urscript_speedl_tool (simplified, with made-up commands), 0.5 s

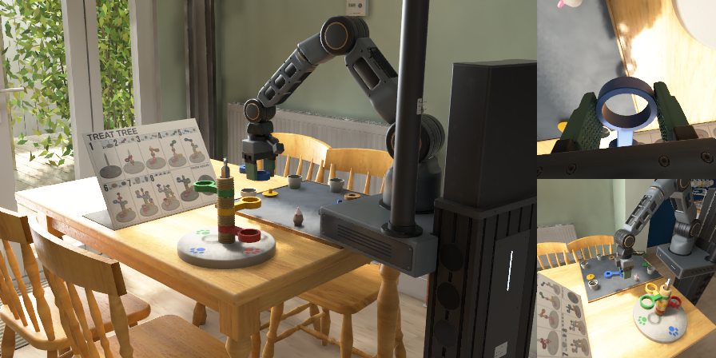R -22 437 1720, 1 100 0, -74 1 -67, 55. Base. Camera 592, 0 25 97, 100 0 0

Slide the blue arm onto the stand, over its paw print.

speedl(in_tool([0.056, 0.221, -0.142, 0.00, 0.00, 1.14]), a=5)
rq_move(130)
set_base([0.000, 0.000, 0.000])
